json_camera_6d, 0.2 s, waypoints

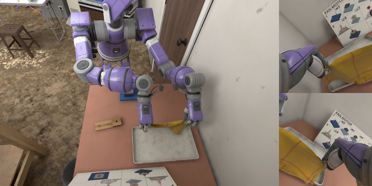R 34 160 675, -5 65 75, 8 76 -65, 2, tips 14 36 123, 18 49 125, 4 56 123, -12 48 122. L 238 149 685, -4 65 75, -15 -75 64, 1, tips 17 -31 124, 23 -46 124, 5 -48 125, -13 -47 122. Base. Camera 1564, 6 -60 -80
{"right": {"position": [0.034, 0.160, 0.675], "rotation": [0.996, -0.022, 0.091, 0.076, 0.756, -0.650], "gripper": 0.002, "thumb": [0.014, 0.036, 0.123], "index": [0.018, 0.049, 0.125], "middle": [0.004, 0.056, 0.123], "ring": [-0.012, 0.048, 0.122]}, "left": {"position": [0.238, 0.149, 0.685], "rotation": [-0.987, 0.090, -0.133, -0.155, -0.751, 0.642], "gripper": 0.001, "thumb": [0.017, -0.031, 0.124], "index": [0.023, -0.046, 0.124], "middle": [0.005, -0.048, 0.125], "ring": [-0.013, -0.047, 0.122]}, "base": [0.000, 0.000, 0.000]}

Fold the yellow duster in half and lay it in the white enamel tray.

{"right": {"position": [0.032, 0.167, 0.668], "rotation": [0.996, -0.022, 0.092, 0.077, 0.743, -0.665], "gripper": 0.000, "thumb": [0.016, 0.051, 0.118], "index": [0.019, 0.037, 0.121], "middle": [0.004, 0.056, 0.123], "ring": [-0.012, 0.048, 0.122]}, "left": {"position": [0.237, 0.151, 0.681], "rotation": [-0.986, 0.095, -0.140, -0.165, -0.737, 0.655], "gripper": 0.000, "thumb": [0.016, -0.048, 0.119], "index": [0.020, -0.037, 0.120], "middle": [0.005, -0.042, 0.122], "ring": [-0.013, -0.047, 0.121]}, "base": [0.000, 0.000, 0.000]}
